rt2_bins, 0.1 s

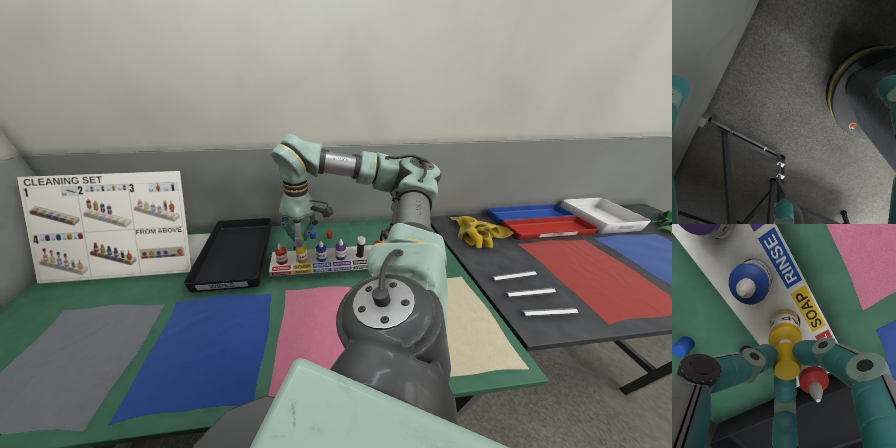R 332 -512 112, 2 1 -100, 55 83 2, 13, tips 0 -14 146, 15 7 146, -11 7 146. L 524 330 238, 0 0 -100, 0 -100 0, 142, tips 0 82 147, 71 -41 147, -71 -41 147. Base. Head -69 35. Camera 56 -83 520, 29 -76 -58, -93 -36 0

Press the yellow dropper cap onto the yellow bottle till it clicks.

0 128 128 127 128 128 128 255 128 128 128 127 129 128 128 128 128 128 128 128 128 128 128 0 128 128 128 128 128 128 128 128 128 128 128 128 128 128
